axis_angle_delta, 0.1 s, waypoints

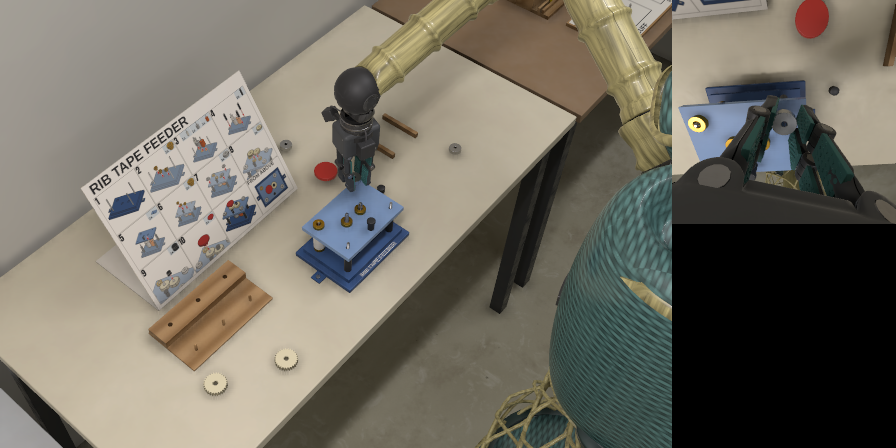R 671 -106 143, 0 0 -100, -56 -83 0, 24. Base. Camera 154 985 1486, 28 -56 -78, -89 -46 0

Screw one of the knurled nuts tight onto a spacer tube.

position: 0.0 0.0 -0.3; rotation: 0.83 -0.55 -0.13 0.1; gripper: 1.4
base: 0.0 0.0 0.0
